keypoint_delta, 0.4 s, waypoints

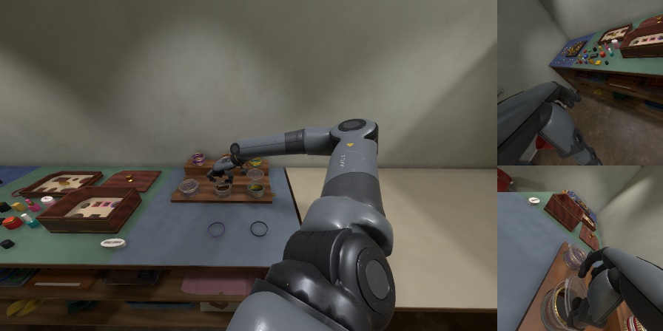R -128 475 595, -16 98 11, -98 -17 13, 20, tips 17 20 107, 26 71 109, 6 43 75, -13 40 66. L -558 260 -83, 0 100 0, 87 0 -50, 96, tips 17 13 122, 29 -106 123, 6 -107 125, -18 -107 121. Base. Head -60 33. Camera 562, 0 55 84, 100 0 0

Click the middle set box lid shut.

R484526495534497483545511485t500504500i500494499m500500499r500500499 L500500500 B500500500
